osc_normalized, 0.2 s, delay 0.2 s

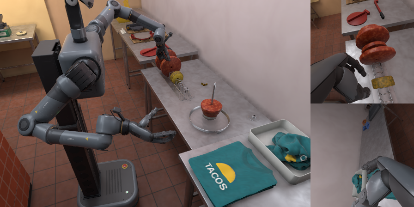R 360 -426 1200, 92 39 8, 38 -82 -42, 96, tips 17 -13 122, 29 106 123, 6 107 125, -18 107 121. L 569 416 1042, 47 -24 -85, 34 -84 43, 15, tips 16 -24 124, 25 -68 125, 6 -43 75, -13 -40 67. Base. Camera 225 -1040 1775, 13 78 -61, 98 -18 -2

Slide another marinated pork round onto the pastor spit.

[0.000, 0.000, 0.000, 0.000, 0.000, 0.000, -1.00, 0.000, 0.000, 0.000, 0.000, 0.000, 0.000, 0.000, 0.000, 0.000, 0.000, 0.000, 0.000, -0.029, 0.277, 0.017, 0.177, 0.027, -0.041, 0.68, 0.000, 0.000, 0.000, 0.000, 0.000, 0.000, 0.000, 0.000, 0.000, 0.000, 0.000, 0.000, 0.000, 0.000, 0.000]
